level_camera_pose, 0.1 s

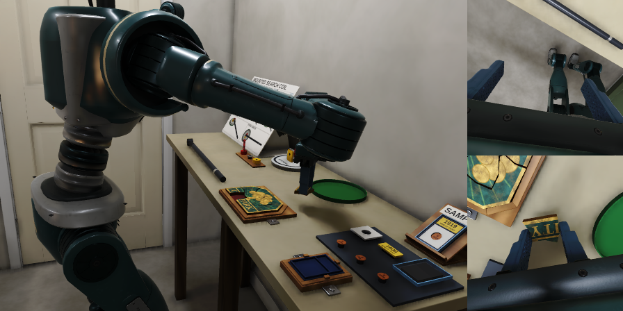R 202 331 858, 0 100 0, 43 0 90, 40. L -197 115 1213, 1 100 1, 57 1 -82, 110. Base. Camera 392, 1 29 96, 100 -5 0
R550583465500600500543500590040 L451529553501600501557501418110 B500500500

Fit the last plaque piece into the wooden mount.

R534583467500600500511500599034
